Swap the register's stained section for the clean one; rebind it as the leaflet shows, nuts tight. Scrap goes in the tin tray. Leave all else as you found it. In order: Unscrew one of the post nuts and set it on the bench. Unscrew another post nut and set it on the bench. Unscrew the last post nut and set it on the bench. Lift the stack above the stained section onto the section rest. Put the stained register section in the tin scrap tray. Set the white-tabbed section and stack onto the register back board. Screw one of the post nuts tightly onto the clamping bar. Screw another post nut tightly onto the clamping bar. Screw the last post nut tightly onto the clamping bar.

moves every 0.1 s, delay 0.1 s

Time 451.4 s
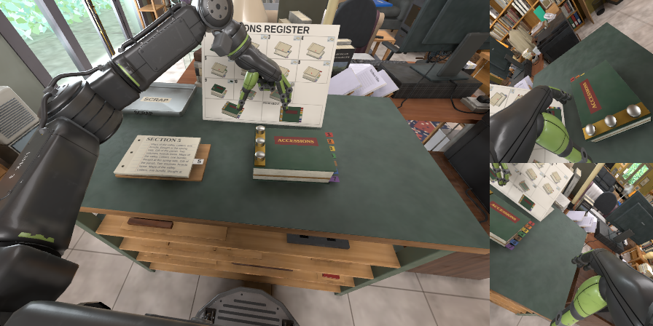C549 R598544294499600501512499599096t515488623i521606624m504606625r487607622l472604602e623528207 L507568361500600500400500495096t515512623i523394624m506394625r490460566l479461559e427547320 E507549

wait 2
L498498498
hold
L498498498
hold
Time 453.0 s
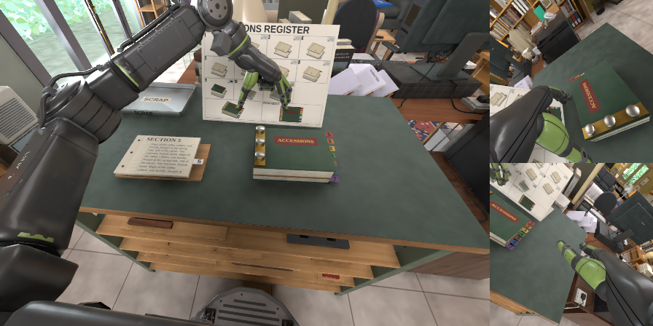C549 R598544294500600501512499599030t564598577i526640601m505647608r483638605l462621588e623528207 L507568361500600500400500495096t515512623i523394624m506394625r490460566l479461559e427547320 E507549

Rt496492507i493474519m499476514r500491507l499499501
Rt490478513i490442526m499421513r503441520l503470518
Rt481464510i493427518m501405480r506405494l512431509
Rt470456499i499439502m503429453r507417459l516422478
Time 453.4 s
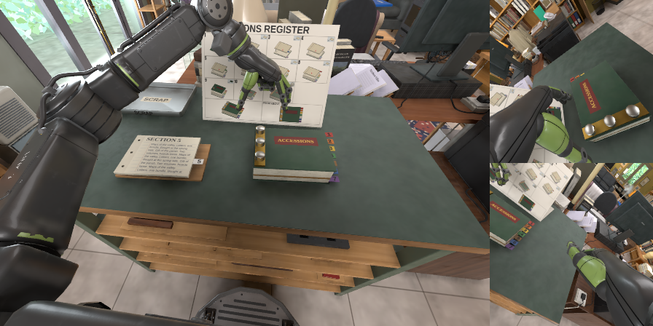C549 R598544294500600501512499599000t553586587i517595627m503592624r485603620l463604600e623528206 L507568361500600500400500495096t515512623i523394624m506394625r490460566l479461559e427547320 E507549

Rt473464493i501467496m502472458r501459452l511450460
Rt482478493m501494482l507485467
Rt493493497m500498494r501500489l503499486
Rt497499498i500499500r500500494l501501494
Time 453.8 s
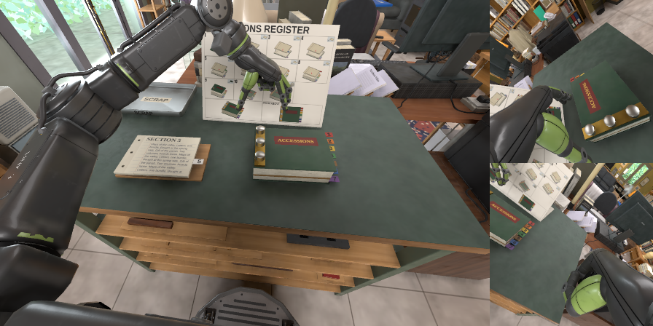C549 R598544294500600501512499599000t524545583i517549625m506544576r490540571l477538564e623528207 L507568361500600500400500495096t515512623i523394624m506394625r490460566l479461559e427547320 E507549

R499499500t499499498m500500499
R499501502500498501500
R499503505501494503500t498499498
R499506510501491505500
